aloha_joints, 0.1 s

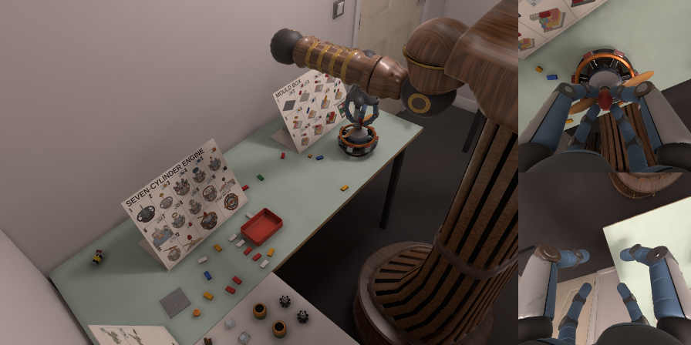R joints 77 67 -105 120 62 -90 6, 529 -360 928, 0 0 -100, 77 64 0, 83, tips 0 -51 178, 52 0 179, 0 51 178, -52 0 179. L joints 21 93 -117 113 81 -64 -146, 536 -7 957, 0 0 -100, 50 -87 0, 35, tips 0 27 178, 27 -1 179, -1 -27 179, -27 1 179. Torso joints 445. Base. Camera -408 981 1965, 64 -32 -70, -52 -85 -9
[0.364, 1.619, -2.037, 1.974, 1.418, -1.125, -2.555, 0.18, 0.000, 0.027, 0.178, 0.027, -0.001, 0.179, -0.001, -0.027, 0.179, -0.027, 0.001, 0.179, 1.343, 1.163, -1.829, 2.088, 1.085, -1.565, 0.111, 0.42, 0.000, -0.051, 0.178, 0.052, 0.000, 0.179, 0.000, 0.051, 0.178, -0.052, 0.000, 0.179, 0.445, 0.000, 0.000, 0.000]

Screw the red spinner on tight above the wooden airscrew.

[0.365, 1.622, -2.033, 1.976, 1.422, -1.128, -2.555, 0.19, 0.000, 0.031, 0.178, 0.030, 0.000, 0.179, 0.000, -0.031, 0.179, -0.030, 0.000, 0.179, 1.343, 1.163, -1.829, 2.088, 1.085, -1.565, 0.111, 0.42, 0.000, -0.051, 0.178, 0.052, 0.000, 0.179, 0.000, 0.050, 0.178, -0.052, 0.000, 0.179, 0.445, 0.000, 0.000, 0.000]
